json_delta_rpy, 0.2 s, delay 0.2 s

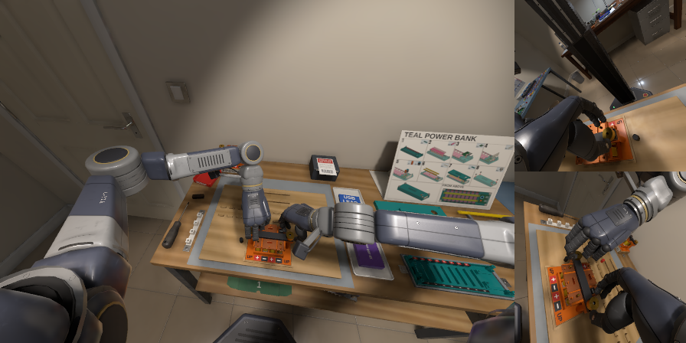R 376 -63 963, 0 -1 -100, 74 67 -1, 29, tips 15 25 124, 24 69 125, 6 69 125, -10 41 62, -21 39 57. L 375 63 963, 0 0 -100, 96 28 0, 29, tips 15 -25 125, 24 -69 125, 7 -69 125, -10 -40 62, -22 -40 55. Base. Camera 115 9 1463, 72 9 -69, 13 -99 0

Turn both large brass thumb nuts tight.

{"right": {"position": {"x": 1.4, "y": 0.2, "z": 0.3}, "rotation": {"roll": 0.2, "pitch": -0.1, "yaw": 11.9}, "ring": {"ring_x": 0.0, "ring_y": -0.2, "ring_z": 1.0}, "little": {"little_x": 0.0, "little_y": 0.3, "little_z": 1.0}}, "left": {"position": {"x": 0.0, "y": 0.8, "z": 0.8}, "rotation": {"roll": 0.2, "pitch": 0.1, "yaw": 12.7}, "ring": {"ring_x": 0.0, "ring_y": 0.0, "ring_z": 1.5}, "little": {"little_x": 0.8, "little_y": -0.7, "little_z": 1.3}}}
